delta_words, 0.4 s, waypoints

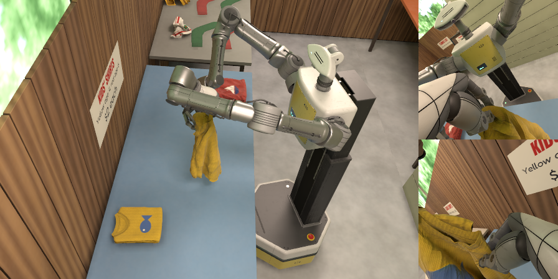R -2 1228 1181, 32 37 -87, -94 0 -35, 0, tips 17 42 136, 25 54 135, 7 55 136, -12 51 131. L 46 1090 1124, 1 100 0, -93 1 -38, 0, tips 19 -52 131, 26 -65 137, 5 -58 135, -11 -53 132. Base. Camera 1590, 3 74 67, 100 -4 0

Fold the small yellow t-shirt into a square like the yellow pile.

R left 2 up 2 tipaway 1 ccw 1t508549470i492472484m498484491r500500500 L right 0 tipaway 0t504467478i494531485m501513493r500500500 B500500500
